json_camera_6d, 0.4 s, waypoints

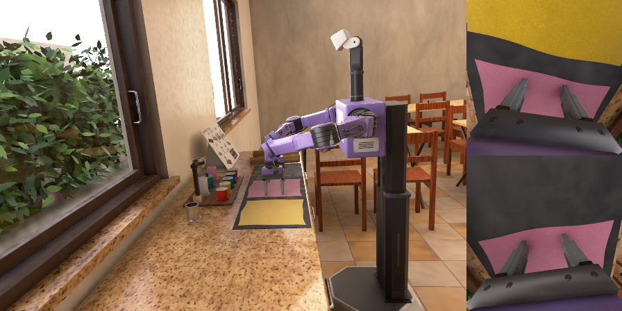R 225 124 1695, 10 97 22, 98 -6 -19, 66. L 193 171 1509, 10 97 23, -98 6 18, 66. Base. Camera 543, -10 -97 -23
{"right": {"position": [0.225, 0.124, 1.695], "rotation": [0.167, -0.236, 0.957, 0.980, -0.062, -0.187], "gripper": 0.066}, "left": {"position": [0.193, 0.171, 1.509], "rotation": [-0.158, 0.241, -0.958, -0.982, 0.063, 0.178], "gripper": 0.066}, "base": [0.000, 0.000, 0.000]}

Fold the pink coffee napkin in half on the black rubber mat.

{"right": {"position": [0.225, 0.127, 1.695], "rotation": [0.167, -0.236, 0.957, 0.980, -0.062, -0.187], "gripper": 0.059}, "left": {"position": [0.193, 0.174, 1.510], "rotation": [-0.158, 0.241, -0.958, -0.982, 0.063, 0.178], "gripper": 0.059}, "base": [0.000, 0.000, 0.000]}
